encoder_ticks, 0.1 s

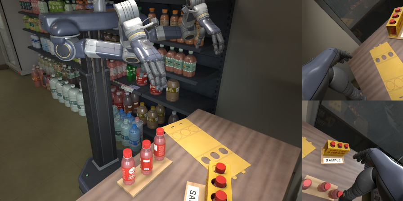R joints -46 90 49 83 -64 -98 -26, 572 -108 444, 0 0 -100, 100 0 0, 96, tips 15 -12 123, 21 106 124, 4 106 125, -13 107 122, -28 104 102. L joints 61 96 -50 95 79 -99 31, 495 301 463, -1 0 -100, -100 0 1, 96, tips 15 12 123, 21 -106 124, 4 -106 125, -13 -107 122, -28 -104 102. Torso joints 629. Base. Camera 1085 -550 735, -67 57 -48, 65 76 1
1525,3073,2608,2988,1323,934,1755,96,15,-12,123,21,106,124,4,106,125,-13,107,122,-28,104,102,2744,3139,1482,3134,2944,926,2399,96,15,12,123,21,-106,124,4,-106,125,-13,-107,122,-28,-104,102,629,0,0,2048

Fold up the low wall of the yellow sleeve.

1525,3073,2608,2992,1324,932,1752,96,15,-12,123,21,106,124,4,106,125,-13,107,122,-28,104,102,2744,3141,1483,3137,2945,925,2402,96,15,12,123,21,-106,124,4,-106,125,-13,-107,122,-28,-104,102,629,7,19,2034
